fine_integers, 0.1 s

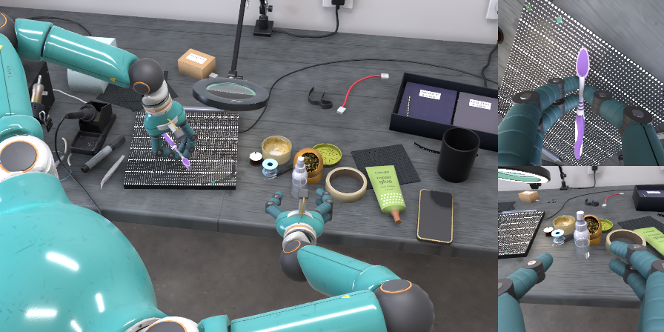R 563 46 99, 61 73 -31, 76 -65 -1, 65, tips 0 -42 146, 12 40 147, -12 41 147. L 464 342 61, 23 -5 -97, -96 14 -23, 1, tips 0 10 145, 12 -8 147, -12 -8 147. Camera -159 -754 1224, 43 58 -69, 80 -60 0
56337,4580,9888,-20019,-9222,-14465,6492,0,-4152,14593,1152,4044,14691,-1151,4057,14690,46381,34173,6076,-19563,22577,-2831,82,0,980,14529,1151,-806,14652,-1151,-818,14660

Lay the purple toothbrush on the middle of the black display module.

56347,4580,9872,-20021,-9221,-14462,6546,0,-4149,14591,1151,4082,14693,-1152,4095,14692,47725,35245,4840,-17758,23733,-3284,0,0,-242,13988,1152,140,14276,-1152,146,14271
